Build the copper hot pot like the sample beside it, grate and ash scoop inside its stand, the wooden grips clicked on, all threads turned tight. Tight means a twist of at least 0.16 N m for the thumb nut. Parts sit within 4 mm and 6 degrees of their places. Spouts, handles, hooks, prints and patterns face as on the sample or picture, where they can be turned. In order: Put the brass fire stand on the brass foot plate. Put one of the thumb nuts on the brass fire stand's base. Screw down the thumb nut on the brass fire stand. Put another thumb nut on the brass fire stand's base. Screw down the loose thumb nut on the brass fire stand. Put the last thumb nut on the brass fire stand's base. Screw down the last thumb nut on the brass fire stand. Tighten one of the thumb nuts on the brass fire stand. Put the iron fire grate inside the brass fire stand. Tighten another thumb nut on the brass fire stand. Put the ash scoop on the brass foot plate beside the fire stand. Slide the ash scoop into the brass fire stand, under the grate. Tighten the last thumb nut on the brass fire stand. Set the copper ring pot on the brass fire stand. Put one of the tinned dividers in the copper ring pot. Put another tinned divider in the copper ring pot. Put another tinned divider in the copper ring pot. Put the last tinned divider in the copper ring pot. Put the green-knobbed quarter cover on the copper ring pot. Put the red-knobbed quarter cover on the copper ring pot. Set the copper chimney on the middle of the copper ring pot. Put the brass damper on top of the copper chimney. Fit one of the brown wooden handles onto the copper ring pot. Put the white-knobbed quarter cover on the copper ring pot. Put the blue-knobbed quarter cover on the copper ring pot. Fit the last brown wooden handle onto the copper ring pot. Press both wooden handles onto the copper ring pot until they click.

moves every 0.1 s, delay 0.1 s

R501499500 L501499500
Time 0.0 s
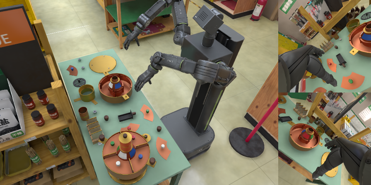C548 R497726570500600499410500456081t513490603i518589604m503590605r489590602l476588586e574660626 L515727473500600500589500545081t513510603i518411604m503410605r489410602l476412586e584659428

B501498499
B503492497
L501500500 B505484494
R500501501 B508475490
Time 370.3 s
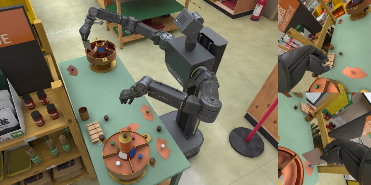C548 R411719588475597507460497409000t513537604i519546605m505546605r491536547l481535542e499700605 L493717432500600500594500465011t512472604i520449605m506449605r491466556l481466549e582678390

R502508566502502504500
R504517560502502504500
R505527546502502503500
R505531531
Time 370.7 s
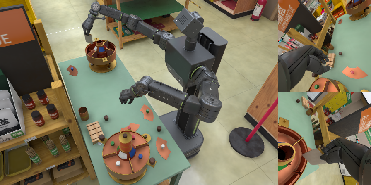C548 R412723608471595509458496409000t513537604i519546605m505546605r491536547l481535542e501699607 L493717432500600500594500465011t512472604i520449605m506449605r491466556l481466549e582677390

R504528516501501502500
R503522508
R502513502
hold
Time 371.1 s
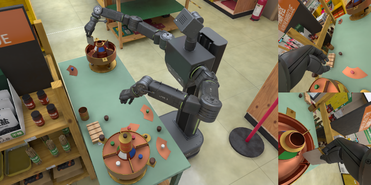C548 R413731613470595510457496410000t513537604i519546605m505546605r491536547l481535542e502701609 L493717432500600500594500465011t512472604i520449605m506449605r491466556l481466549e582677390

R502501499t506538473i495476485
hold
hold
hold
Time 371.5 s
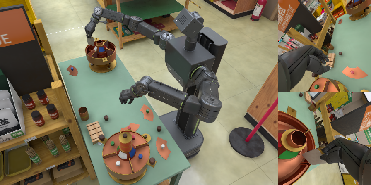C548 R413732613470595510457496410000t513537604i519545605m505546605r491536547l481535542e503702609 L493717432500600500594500465011t512472604i520449605m506449605r491466556l481466549e582677390

hold
R502498499
R502498498
hold
hold
R502498499
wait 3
Re498494498
Re499493499
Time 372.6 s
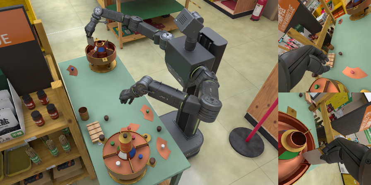C548 R413732612470595510457496410000t513537604i519545605m505546605r491536547l481535542e503702610 L493717432500600500594500465011t512472604i520449605m506449605r491466556l481466549e582677390

hold
Re500488499
hold
R502498500500500500500e498489498
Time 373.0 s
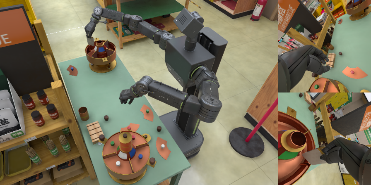C548 R413732612470595510457496410000t513537604i519545605m505546605r491536547l481535542e503700610 L493717432500600500594500465011t512472604i520449605m506449605r491466556l481466549e582677390

R502500502496499497500e489491487
R502504505492497494500e474490467
R501502505493497496500e468494462 Le499500500
R500501503
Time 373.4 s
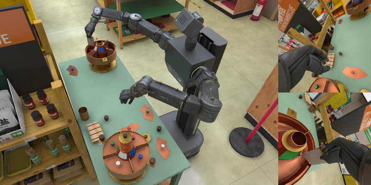C548 R413733613473596506458494409000t513537604i519545605m505546605r491536547l481535542e501697607 L493717432500600500594500465011t512472604i520449605m506449605r491466556l481466549e582677390

R500500501499499501500
R502501500
R503505500
R503507499
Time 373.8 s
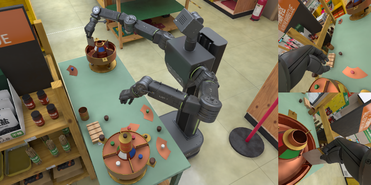C548 R412734614474596502460491409000t513537604i519545605m505546605r491536547l481535542e495697600 L493717432500600500594500465011t512472604i520449605m506449605r491466556l481466549e582677390

R502507499
R502507498
R503506499
R503506499
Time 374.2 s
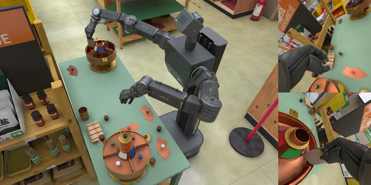C548 R412737614474597502460491409000t513537604i519545605m505546605r491536547l481535542e495698600 L493717432500600500594500465011t512472604i520449605m506449605r491466556l481466549e582677390

R503506499
R502506499
R502506499
R502506499
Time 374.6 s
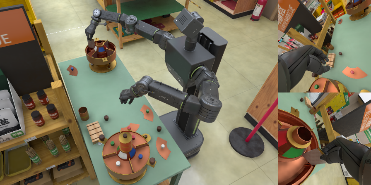C548 R413739614474597502460491409000t513537604i519545605m505546605r491536547l481535542e496699602 L493717432500600500594500465011t512472604i520449605m506449605r491466556l481466549e582677390

R502506499
R502506499
R502506499
R502506499
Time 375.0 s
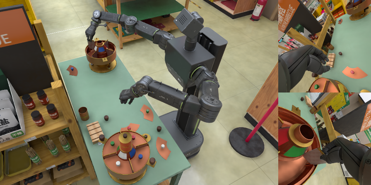C548 R412742614474597502460491409000t513537604i519545605m505546605r491536547l481535542e496700602 L493717432500600500594500465011t512472604i520449605m506449605r491466556l481466549e582677390

R503506499
R503506499
R503506499
R502506500t506537474m498478484
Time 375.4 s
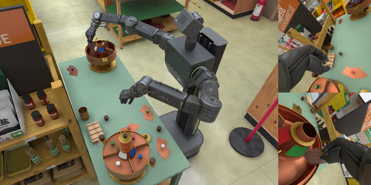C548 R412744614474597502460491409000t513537604i519545605m505545605r491536547l481535542e496701602 L493717432500600500594500465011t512472604i520449605m506449605r491466556l481466549e582677390

R502506499
R502506499
R502506499
R502506499
